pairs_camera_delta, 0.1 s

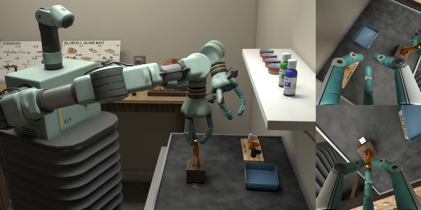R 123 111 1193, 3 94 34, 32 32 -89, 19, tips 0 -18 146, 15 9 146, -15 9 146. L 259 30 1285, 25 93 -26, -66 -3 -75, 28, tips 0 22 147, 19 -11 147, -19 -11 147. Base. Camera 667, -3 -94 -35

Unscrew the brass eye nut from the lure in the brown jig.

R: position x=+0 y=+0 z=+0 rotation rx=+1.0 ry=+31.5 rz=+11.2 grip=+1 thumb thumb_x=+0 thumb_y=-1 thumb_z=+0 index index_x=+0 index_y=+1 index_z=+0 middle middle_x=+0 middle_y=+0 middle_z=+0 | L: grip=+1 thumb thumb_x=+0 thumb_y=+0 thumb_z=+0 index index_x=+1 index_y=+0 index_z=+0 middle middle_x=+0 middle_y=+0 middle_z=+0 | base forward=+0 left=+0 turn_left=+0.0
